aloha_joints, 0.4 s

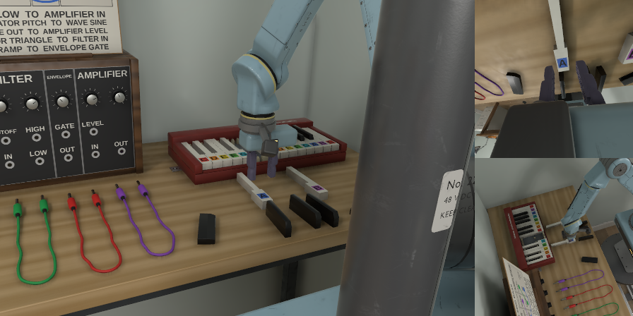R joints 21 35 23 120 -35 34 14, 493 -22 62, 0 0 -100, -2 -100 0, 31. Torso joints 494. Camera -220 361 415, 84 -41 -37, -42 -91 4
[0.359, 0.611, 0.397, 2.096, -0.613, 0.599, 0.243, 0.44, 0.494]

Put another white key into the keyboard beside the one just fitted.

[0.349, 0.635, 0.383, 2.098, -0.617, 0.571, 0.260, 0.44, 0.494]
